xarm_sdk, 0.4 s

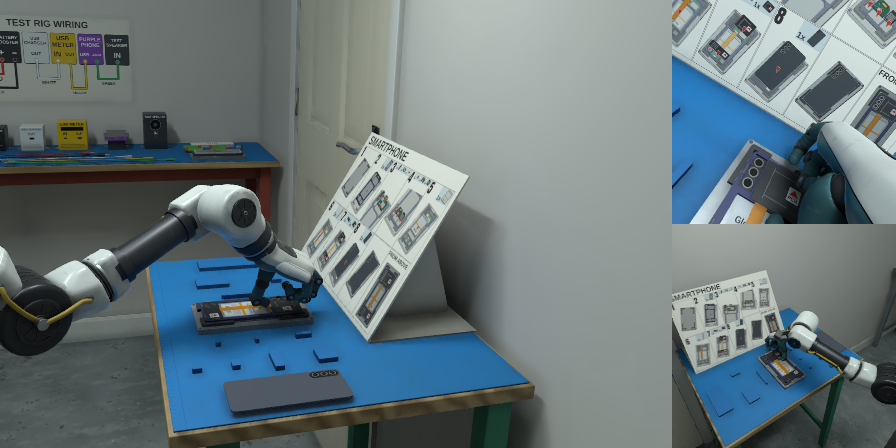R 628 -221 21, 10 19 -98, 90 -44 1, 34, tips 15 13 110, 16 81 111, 7 44 74, -10 40 66, -21 39 59. Base. Camera -106 -987 480, 71 64 -28, 68 -74 4
arm.set_servo_cartesian([628.1, -221.5, 21.2, 179.6, -12.3, 63.9])
arm.set_gripper_position(303)
arm.move_thumb(15.2, 13.1, 109.8)
arm.move_index(15.5, 81.0, 110.9)
arm.move_middle(6.6, 43.7, 74.2)
arm.move_ring(-9.7, 40.3, 65.8)
arm.move_little(-21.1, 39.0, 59.4)
base.move(0.0, 0.0, 0.0)

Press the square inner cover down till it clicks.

arm.set_servo_cartesian([626.2, -226.6, 21.2, 180.2, -2.9, 63.8])
arm.set_gripper_position(214)
arm.move_thumb(16.9, 20.8, 106.5)
arm.move_index(16.3, 74.0, 107.5)
arm.move_middle(6.6, 43.8, 74.3)
arm.move_ring(-9.8, 40.2, 65.4)
arm.move_little(-20.8, 39.0, 59.4)
